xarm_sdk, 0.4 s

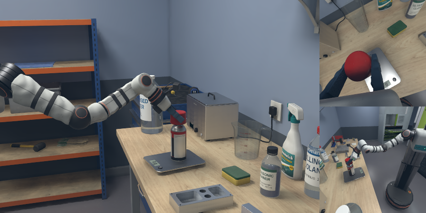R 503 -603 199, 41 -57 -71, -81 -59 0, 62. Camera -663 -1186 577, 84 49 -24, 50 -87 -2
arm.set_servo_cartesian([503.4, -603.0, 198.6, -179.9, -44.8, -54.2])
arm.set_gripper_position(546)

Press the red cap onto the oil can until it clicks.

arm.set_servo_cartesian([502.9, -603.6, 173.3, -179.9, -44.9, -54.1])
arm.set_gripper_position(465)
